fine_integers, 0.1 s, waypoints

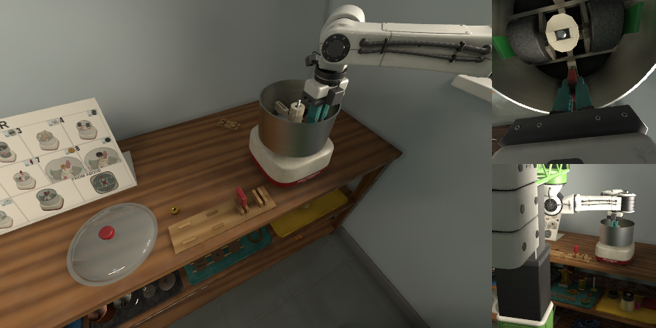R 750 -303 1040, 0 0 -100, -21 -98 0, 13. Base. Camera 503 146 1402, 51 -41 -75, -63 -78 0
75039,-30315,103975,31228,-3257,-22,1288,0,0,0

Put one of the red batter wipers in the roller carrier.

75039,-30315,102575,31254,-3253,-103,0,-29,-11,0
